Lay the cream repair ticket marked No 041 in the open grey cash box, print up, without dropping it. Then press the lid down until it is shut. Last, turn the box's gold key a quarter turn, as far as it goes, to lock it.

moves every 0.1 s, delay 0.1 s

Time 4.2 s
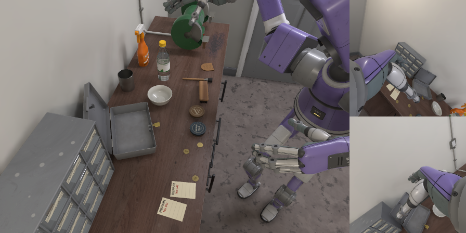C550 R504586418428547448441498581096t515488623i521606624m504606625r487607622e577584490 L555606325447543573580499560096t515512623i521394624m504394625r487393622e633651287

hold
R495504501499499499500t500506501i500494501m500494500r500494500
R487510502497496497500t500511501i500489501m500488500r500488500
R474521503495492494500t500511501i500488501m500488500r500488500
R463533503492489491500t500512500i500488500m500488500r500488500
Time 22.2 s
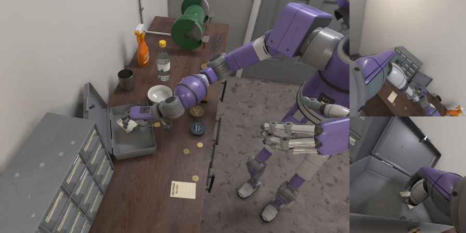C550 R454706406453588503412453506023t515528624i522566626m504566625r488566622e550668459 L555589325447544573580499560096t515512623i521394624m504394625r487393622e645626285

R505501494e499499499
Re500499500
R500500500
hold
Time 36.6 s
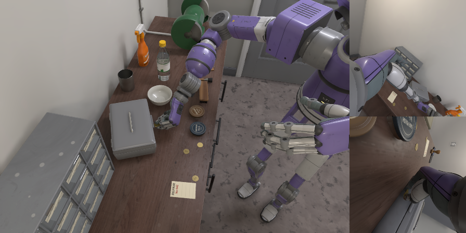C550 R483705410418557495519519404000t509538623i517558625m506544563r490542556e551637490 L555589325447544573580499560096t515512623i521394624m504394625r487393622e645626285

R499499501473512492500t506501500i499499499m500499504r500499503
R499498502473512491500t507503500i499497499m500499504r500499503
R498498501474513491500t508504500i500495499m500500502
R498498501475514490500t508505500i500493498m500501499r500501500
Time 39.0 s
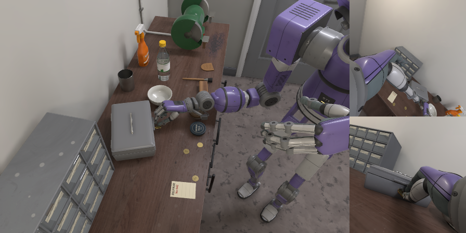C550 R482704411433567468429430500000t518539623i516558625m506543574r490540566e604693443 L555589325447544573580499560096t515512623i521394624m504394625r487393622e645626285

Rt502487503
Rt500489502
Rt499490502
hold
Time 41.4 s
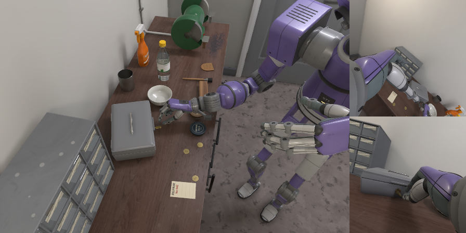C550 R488701412434571475425438523000t515536624i516558625m506543574r490540566e601688461 L555589325447544573580499560096t515512623i521394624m504394625r487393622e645626285

R506500497496513499500e502505485
R504502497498511501500e500504487
R503502497498510502500e498502489
R503504496498510502500e496502491
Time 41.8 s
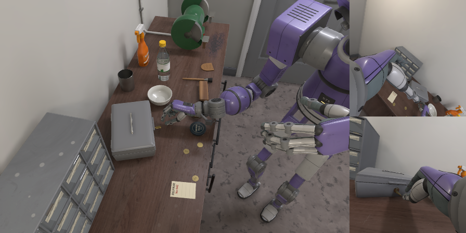C550 R491701411431571484430441539000t515536624i516558625m506543574r490540566e602690455 L555589325447544573580499560096t515512623i521394624m504394625r487393622e645626285

R503503496498510502500e494502492
R503503496498510502500e493502492
R503503497498510501500e492501493
R503503496498510501500e490501493
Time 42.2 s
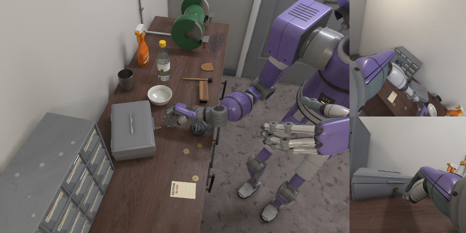C550 R492702410427568492438440551000t515536624i516558625m506543574r490540566e600691451 L555589325447544573580499560096t515512623i521394624m504394625r487393622e645626285

R503503496498510502500e489501493
R503502496497510502500e489501493
R503502497497510502500e488500492
R502503497498510501500e488500492
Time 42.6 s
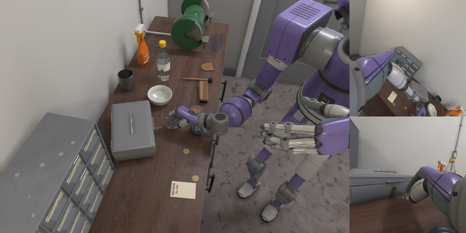C550 R493703409425566500448441562000t515536624i516558625m506543574r490540566e596692448 L555589325447544573580499560096t515512623i521394624m504394625r487393622e645626285

R502503497498509501500e489500491
R502502498499507501500
R501501498499504501500e496500495
hold
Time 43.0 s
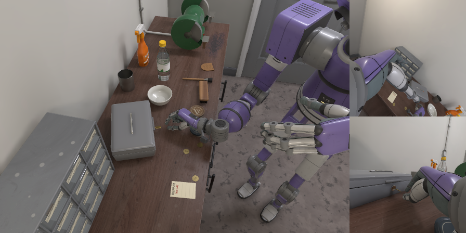C550 R494704408424565507457441569000t515536624i516558625m506543574r490540566e592692445 L555589325447544573580499560096t515512623i521394624m504394625r487393622e645626285

hold
hold
Rt508493500i503505500
Rt514493500
Rt513494500i503505500
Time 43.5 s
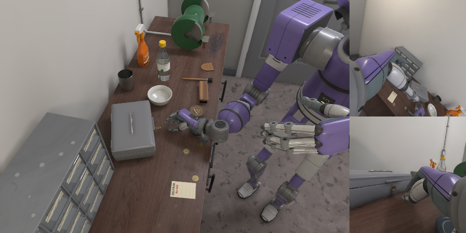C550 R494704408424565507457442569004t519533625i517560625m506544574r490540566e591692444 L555589325447544573580499560096t515512623i521394624m504394625r487393622e645626285

Rt512497499i503502500
Rt509499499
hold
hold
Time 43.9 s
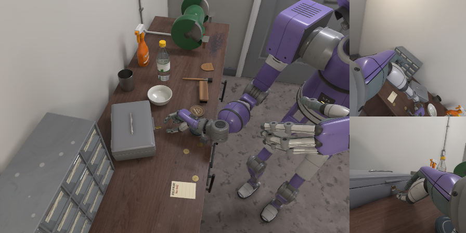C550 R494704408424565507457442569010t533528624i521563625m506544574r490540566e591692444 L555589325447544573580499560096t515512623i521394624m504394625r487393622e645626285

hold
hold
R495501502502498499500
R489502504504495499500
R486503504504495499500
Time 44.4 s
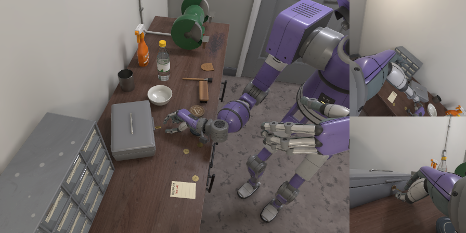C550 R493705409424565507455441567010t536528624i521563625m506544574r490540566e591691445 L555589325447544573580499560096t515512623i521394624m504394625r487393622e645626285

R486503503503496498500
R487501500502497499500
R489501499
R494501499
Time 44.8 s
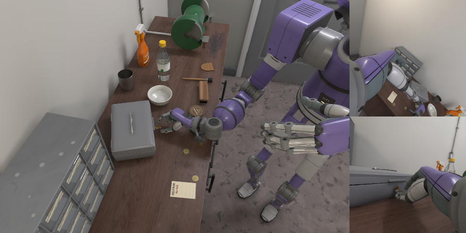C550 R487706409425566506451439562010t536528624i521563625m506544574r490540566e587690447 L555589325447544573580499560096t515512623i521394624m504394625r487393622e645626285

hold
hold
Rt499507501i500493500
Rt499513499i500492499
Ri500491499
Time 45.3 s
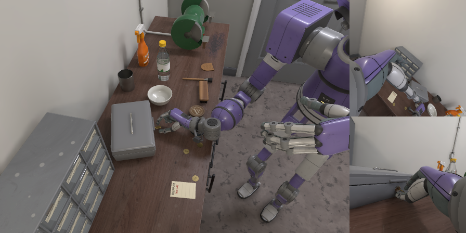C550 R486706409425566505451439562006t536531624i521561625m506544574r490540566e586690447 L555589325447544573580499560096t515512623i521394624m504394625r487393622e645626285

Ri500491498
Rt500507498
Rt499510497i499492497
Rt500513496i498489495
Rt500516495i498487494
Rt500519493i499486493
Rt499521492
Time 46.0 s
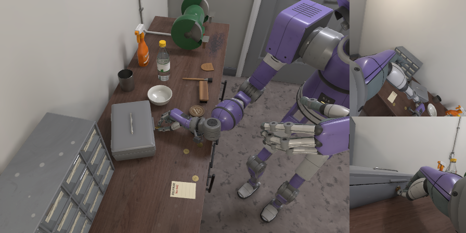C550 R486706409425566506451439562000t535538624i519553624m506544574r490540566e586690447 L555589325447544573580499560096t515512623i521394624m504394625r487393622e645626285

Rt500522491
hold
R500500501499501500500
R500500501497502500500
R500500501495504501500
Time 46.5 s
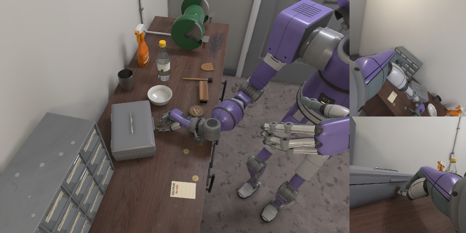C550 R486706409425566506451439562000t534540623i519553624m506544574r490540566e586690446 L555589325447544573580499560096t515512623i521394624m504394625r487393622e645626285

R500500501493505502500
R500500501492506502500
R500501500491507502500
R500501500490508502500e495499492
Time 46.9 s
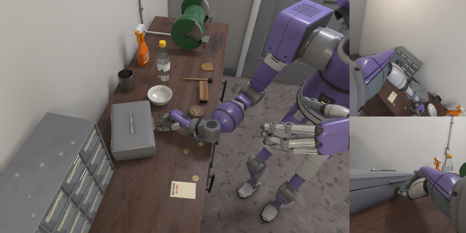C550 R486706408424564505457443570000t534540624i519553624m506544574r490540566e586691443 L555589325447544573580499560096t515512623i521394624m504394625r487393622e645626285

R500501500489508502500e490498496
R500501500490507502500
R500501500491507502500e495500494
R499501500492506502500
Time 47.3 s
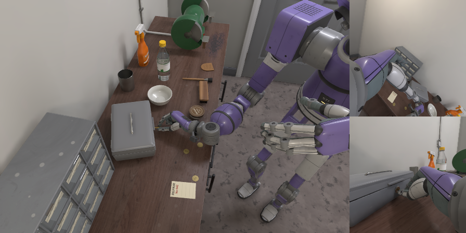C550 R486706408422562504466452581000t533540624i519555624m506544574r490540566e584691441 L555589325447544573580499560096t515512623i521394624m504394625r487393622e645626285

R499500501494504501500
hold
R499500501499501500500
hold
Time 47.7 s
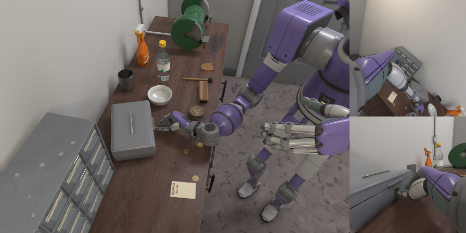C550 R486706408421561504470457585000t532540624i519555624m506544574r490540566e583691439 L555589325447544573580499560096t515512623i521394624m504394625r487393622e645626285

R499500501499501500500
R499500501496502501500
R499501501494503502500e498499498
R499501500492505502500e494498500
R499501500490506502500e492498500
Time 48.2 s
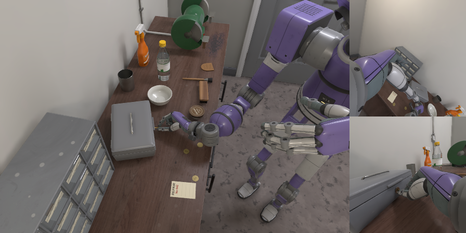C550 R486706408420560503473460587000t532540624i519555624m506544574r490540566e583691439 L555589325447544573580499560096t515512623i521394624m504394625r487393622e645626285

R499501500488506502500
R499501500487506502500
R500501500486506502500e498499498
R500502500485505502500e494498503
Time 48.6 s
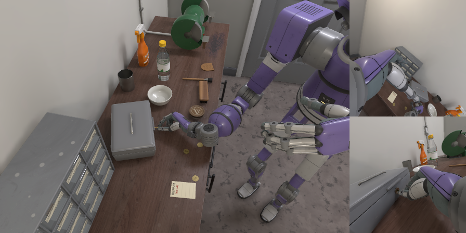C550 R486707407418558500481473594000t532540624i519555625m506544574r490540566e582690438 L555589325447544573580499560096t515512623i521394624m504394625r487393622e645626285

R499502500485505502500
R499501500486505501500
R499501500486505500500
R499501500487505499500
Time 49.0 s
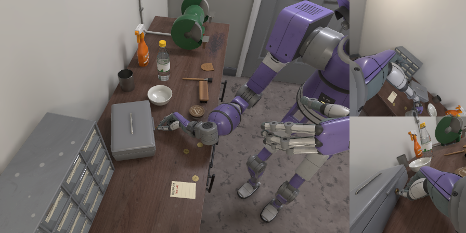C550 R486707407417555494487491599000t532540624i519556625m506544574r490540566e581690438 L555589325447544573580499560096t515512623i521394624m504394625r487393622e645626285

R500501500488505499500
R500501500488504499500
R499501500490504499500
R499501500491504499500
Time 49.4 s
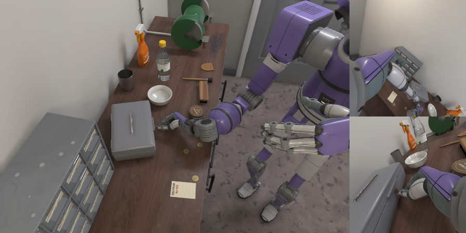C550 R486707406417554490493508599000t532540624i519556625m506544574r490540566e582690435 L555589325447544573580499560096t515512623i521394624m504394625r487393622e645626285

R499501500491503499500e499500498
R499501500491503499500
R500501500491503499500t505502499i502491497
R500501499492503499500t501503498i501487495
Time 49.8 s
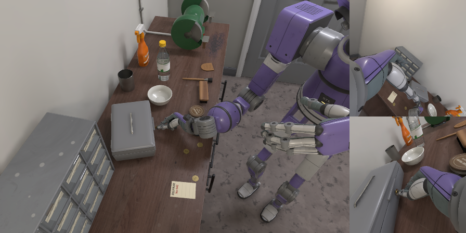C550 R486707406417554487497520598000t532540624i519556625m506544574r490540566e583691434 L555589325447544573580499560096t515512623i521394624m504394625r487393622e645626285

R499501500494502499500t501505497i501486494
Rt501510495i499485493
Rt501514494i498486493
Rt501518493i496486493
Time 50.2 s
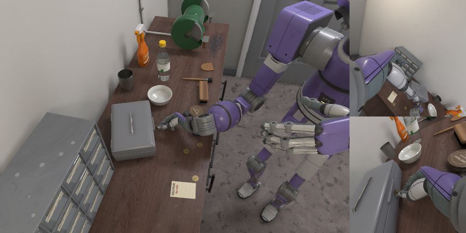C550 R486707406417553485501527596000t532536624i524554624m506544574r490540566e583691433 L555589325447544573580499560096t515512623i521394624m504394625r487393622e645626285

R499499498500500500500t501518494
Rt501525490
Rt501524490i499486493
hold
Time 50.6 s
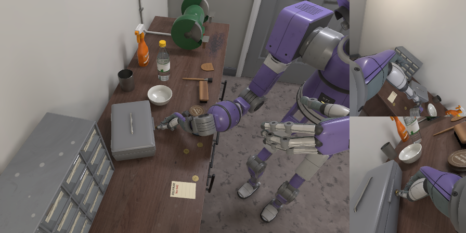C550 R486707406417553485500527596000t531539623i520556624m506544574r490540566e583691433 L555589325447544573580499560096t515512623i521394624m504394625r487393622e645626285

Ri499484493
Rt501521491
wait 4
R501502501503499500500
R501502501506498500500
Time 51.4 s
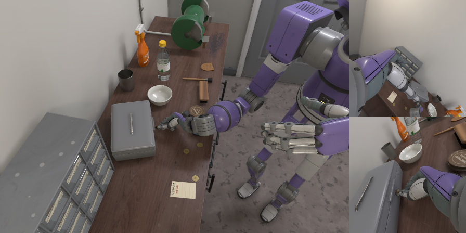C550 R486706406417553485500527596000t529540623i519558625m506544574r490540566e583691433 L555589325447544573580499560096t515512623i521394624m504394625r487393622e645626285

R500502501509497500500
R500502502511497500500
R501502502512496501500
R500502502513496501500
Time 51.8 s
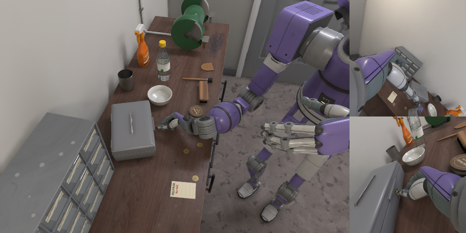C550 R486707406417554488496517598000t530541623i519557625m506544574r490540566e582690434 L555589325447544573580499560096t515512623i521394624m504394625r487393622e645626285

R500501502513496500500
R500501502512496500500
R500501502509497499500
R500500502507498499500
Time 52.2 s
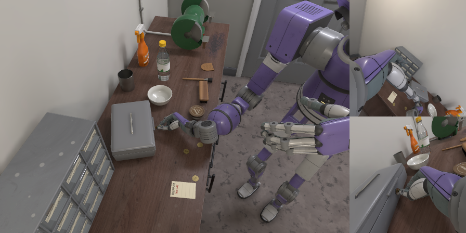C550 R486707406417555493489496599000t531543623i519556624m506544574r490540566e581690436 L555589325447544573580499560096t515512623i521394624m504394625r487393622e645626285

R500500502
hold
hold
Rt513483500i499507500
Rt514480500
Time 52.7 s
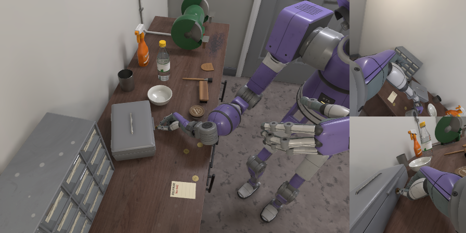C550 R486707406417556495487490599000t531543622i519555624m506544574r490540566e581690437 L555589325447544573580499560096t515512623i521394624m504394625r487393622e645626285

Rt514481499i498507500
Rt511488498i500506500
Rt504501499i502501501
Rt499506500i503499501
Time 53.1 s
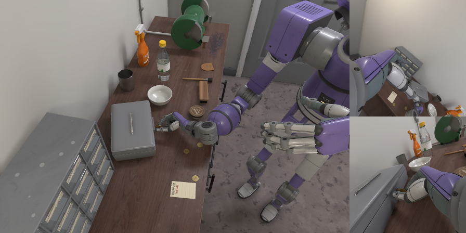C550 R486707407417556495487490599014t547524622i517563624m506544574r490540566e581690437 L555589325447544573580499560096t515512623i521394624m504394625r487393622e645626285

Rt495507501i502497501
Rt495504501
Rt497502501
Ri501500500
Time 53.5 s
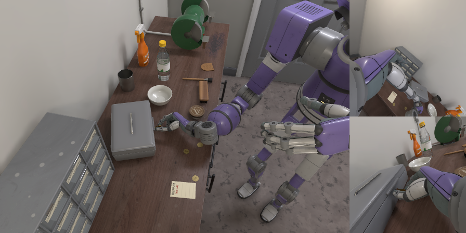C550 R486707407417556495488490599007t545530622i520561625m506544574r490540566e581690437 L555589325447544573580499560096t515512623i521394624m504394625r487393622e645626285

hold
hold
R501502501499500500500
R502504501498500500500e500500504
R502504501498501500500
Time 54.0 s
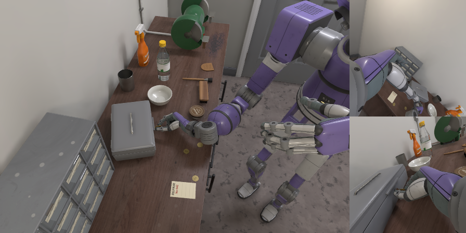C550 R486707407417556494488491599007t543530623i521561625m506544574r490540566e581690437 L555589325447544573580499560096t515512623i521394624m504394625r487393622e645626285

R501502501
hold
hold
Rt498518496i499485494
hold
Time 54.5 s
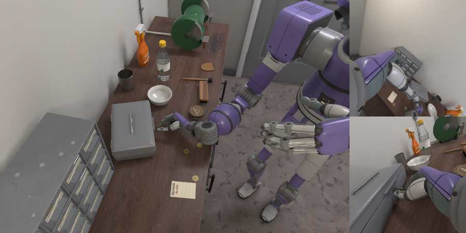C550 R487708407417556494488493599006t543531623i521561625m506544574r490540566e581690438 L555589325447544573580499560096t515512623i521394624m504394625r487393622e645626285

Ri499486494
Rt498516495i499486493
R500500501499500500500t499519493
Rt500519493
hold
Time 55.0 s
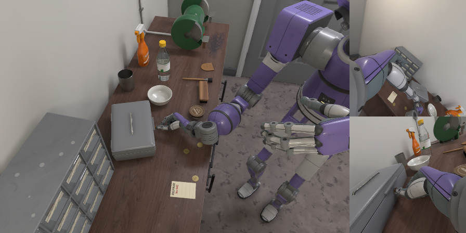C550 R487708407417555494488493599000t542540622i519553622m506544574r490540566e581690438 L555589325447544573580499560096t515512623i521394624m504394625r487393622e645626285

hold
Rt499517493
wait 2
R500501501496502500500
R500501500493503500500
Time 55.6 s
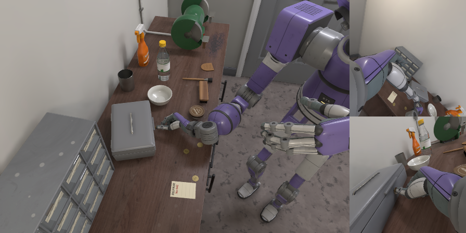C550 R487708407417555494488493599000t542541622i519553622m506544574r490540566e581690438 L555589325447544573580499560096t515512623i521394624m504394625r487393622e645626285

R500501500491503500500
R500501499491503500500
R500501499492504499500
R500501499492504499500
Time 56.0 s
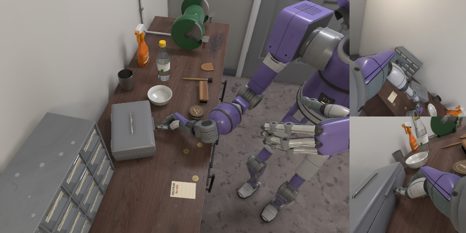C550 R487708407416554491491503600000t542541622i519553622m506544574r490540566e582690437 L555589325447544573580499560096t515512623i521394624m504394625r487393622e645626285

hold
R500501500497501500500
hold
hold
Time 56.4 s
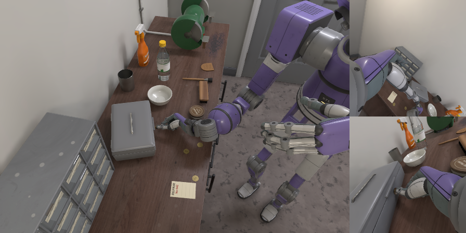C550 R487708406416554490494509599000t541540622i519554622m506544574r490540566e583691436 L555589325447544573580499560096t515512623i521394624m504394625r487393622e645626285

Rt514488497i499507500
Rt514486496
Rt514488495i498507500
Rt503492498i499508501
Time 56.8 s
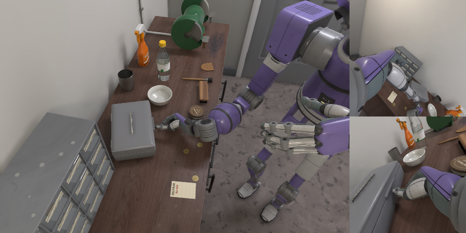C550 R487708407416554490494510599006t553531619i518560622m506544574r490540566e583691436 L555589325447544573580499560096t515512623i521394624m504394625r487393622e645626285

Rt494500503i502503502
Rt490503504i503498501
Rt491504504i503495501
Rt494503502i502497501
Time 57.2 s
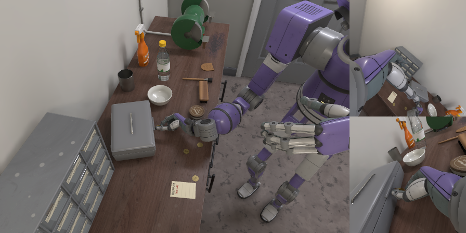C550 R487708407416554490494510599009t548529621i520562624m506544574r490540566e583691435 L555589325447544573580499560096t515512623i521394624m504394625r487393622e645626285

Rt497501501
hold
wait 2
R507496501
R516490502
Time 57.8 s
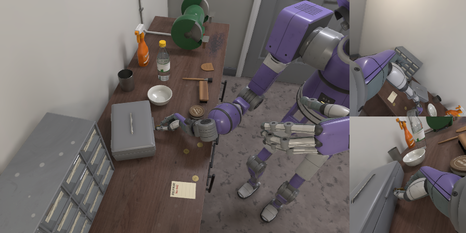C550 R487708407416554490494510599006t544531623i521561625m506544574r490540566e583691435 L555589325447544573580499560096t515512623i521394624m504394625r487393622e645626285

R523478503502499500500
R525467503504499500500e509501509
R526459503505498500500e505500508
R524457503506498500500e502500506
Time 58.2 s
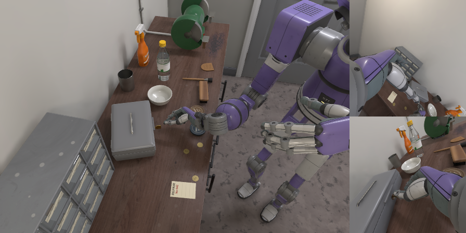C550 R497697408417554490493507599006t544531623i521561625m506544574r490540566e587691438 L555589325447544573580499560096t515512623i521394624m504394625r487393622e645626285

R518464503505499500500e499500502
R513473502504499500500
R506486501
R502495500
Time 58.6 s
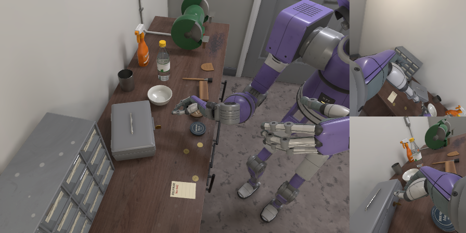C550 R504684409417555492491501600006t544531623i521561625m506544574r490540566e588691440 L555589325447544573580499560096t515512623i521394624m504394625r487393622e645626285

hold
hold
hold
hold
